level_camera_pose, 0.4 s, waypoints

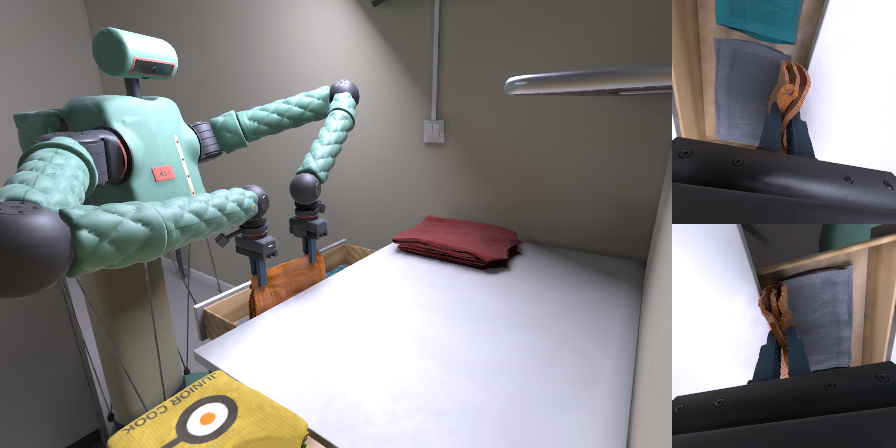R -216 411 892, 0 100 0, -77 0 64, 9. L -95 411 1037, 0 100 0, 77 0 -64, 8. Base. Camera 1285, -1 29 96, 100 4 0
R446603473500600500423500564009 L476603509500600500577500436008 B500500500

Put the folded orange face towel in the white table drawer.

R432630485505600496423507564006 L462631522505600496577493436004
